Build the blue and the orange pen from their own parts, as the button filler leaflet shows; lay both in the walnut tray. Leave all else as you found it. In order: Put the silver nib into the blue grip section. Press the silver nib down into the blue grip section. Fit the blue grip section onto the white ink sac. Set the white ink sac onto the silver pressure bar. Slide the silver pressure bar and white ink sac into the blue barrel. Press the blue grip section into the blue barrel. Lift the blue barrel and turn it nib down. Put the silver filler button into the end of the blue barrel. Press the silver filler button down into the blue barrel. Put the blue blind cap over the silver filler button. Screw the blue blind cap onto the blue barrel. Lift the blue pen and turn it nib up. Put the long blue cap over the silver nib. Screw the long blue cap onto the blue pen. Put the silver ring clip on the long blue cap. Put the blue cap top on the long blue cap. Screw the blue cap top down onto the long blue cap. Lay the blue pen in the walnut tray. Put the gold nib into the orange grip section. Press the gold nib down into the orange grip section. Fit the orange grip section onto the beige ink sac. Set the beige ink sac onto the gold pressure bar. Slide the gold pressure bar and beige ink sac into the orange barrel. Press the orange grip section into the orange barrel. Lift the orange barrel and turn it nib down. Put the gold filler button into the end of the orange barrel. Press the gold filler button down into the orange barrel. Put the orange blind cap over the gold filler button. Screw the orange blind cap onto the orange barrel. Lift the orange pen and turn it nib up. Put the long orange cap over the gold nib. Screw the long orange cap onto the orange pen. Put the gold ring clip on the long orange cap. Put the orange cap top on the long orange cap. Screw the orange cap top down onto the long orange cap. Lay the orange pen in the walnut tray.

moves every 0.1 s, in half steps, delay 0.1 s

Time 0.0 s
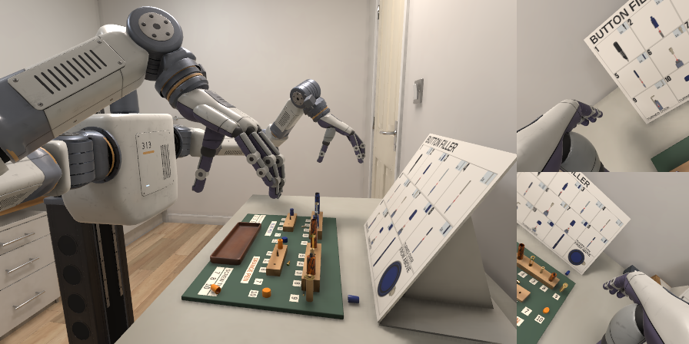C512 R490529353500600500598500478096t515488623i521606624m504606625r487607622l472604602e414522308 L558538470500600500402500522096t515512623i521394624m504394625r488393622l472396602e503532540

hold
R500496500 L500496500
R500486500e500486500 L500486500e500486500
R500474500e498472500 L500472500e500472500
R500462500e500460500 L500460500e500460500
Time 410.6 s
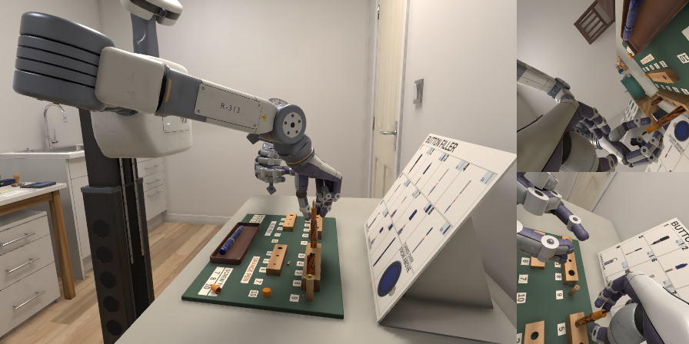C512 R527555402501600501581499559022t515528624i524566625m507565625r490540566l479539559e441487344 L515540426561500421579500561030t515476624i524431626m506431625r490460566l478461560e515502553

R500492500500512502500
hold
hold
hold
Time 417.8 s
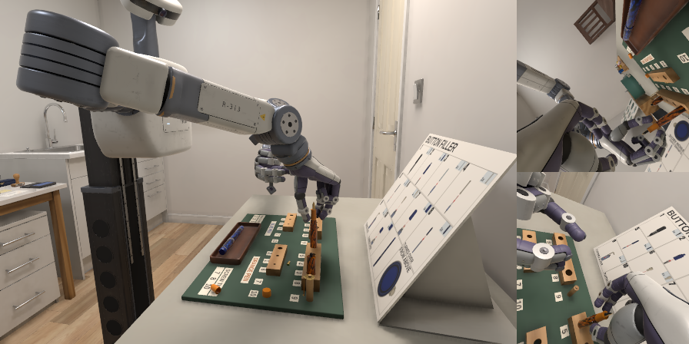C512 R527558403500600500585500553022t515528624i524565625m506565625r490541564l478540558e442487344 L515540426561500421579500561030t515476624i524431626m506431625r490460566l478461560e515502553

R502488500r500499501
R502484500
R502486500r500500501l500499501
R502492500
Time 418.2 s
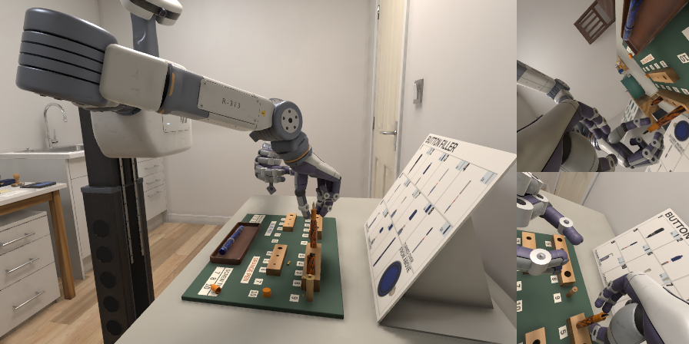C512 R527555403500600500585500553022t515528624i523565625m506565625r490540565l479540559e442487344 L515540426561500421579500561030t515476624i524431626m506431625r490460566l478461560e515502553

hold
hold
hold
R498500498
hold
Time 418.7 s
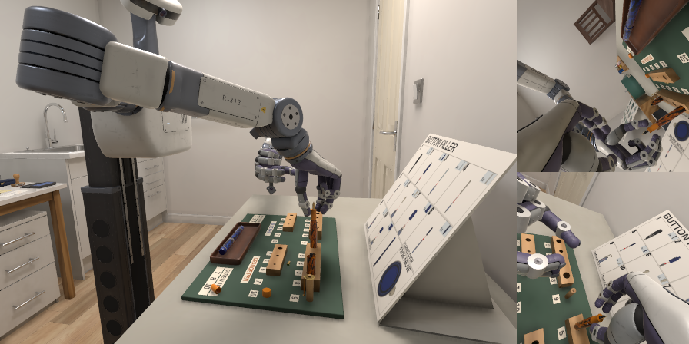C512 R527554403500600500585500553022t515528624i523565625m506565625r490540566l478539560e441486344 L515540426561500421579500561030t515476624i524431626m506431625r490460566l478461560e515502553

R498500498
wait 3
Rt500504500i500496500m500496500
hold
Rt500504500m500496500
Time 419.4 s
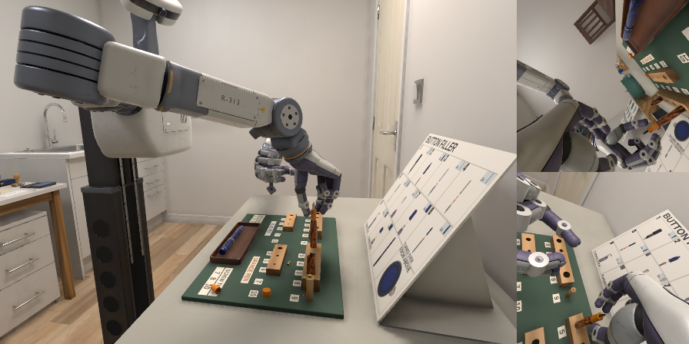C512 R527554403500600500585500553021t515529624i523565625m506564625r490540566l478539560e441486344 L515540426561500421579500561030t515476624i524431626m506431625r490460566l478461560e515502553

Rt500504500i500496500m500496500
Rm500496500
Rt500504500i500496500m500496500
Rt500504500i500496500m500496500
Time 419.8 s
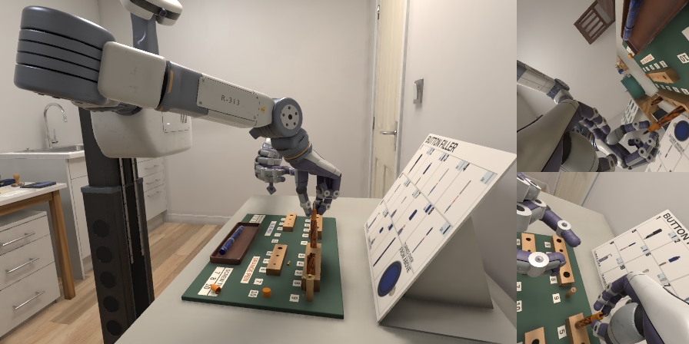C512 R527554403500600500585500553009t515535624i523559625m506558625r490540566l478539560e441486344 L515540426561500421579500561030t515476624i524431626m506431625r490460566l478461560e515502553

Rt500504500i500496500m500496500
Rt500499500i500495500m500498500
Rt500506498i500498499m500498499r500500499
Rt501513495i499496498m499496497r500500497l501501498
